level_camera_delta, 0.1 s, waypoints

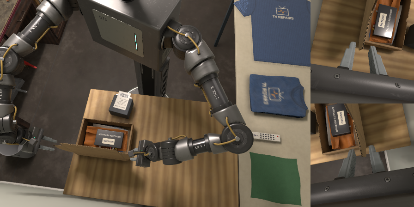R -487 1043 218, 55 83 -7, -12 0 -99, 28. L -96 1044 171, -56 83 6, 12 0 99, 28. Base. Camera 1295, 1 92 39, 100 -1 0

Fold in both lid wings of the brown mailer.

R511517499500500500472 L489516502500501500472 B500500500
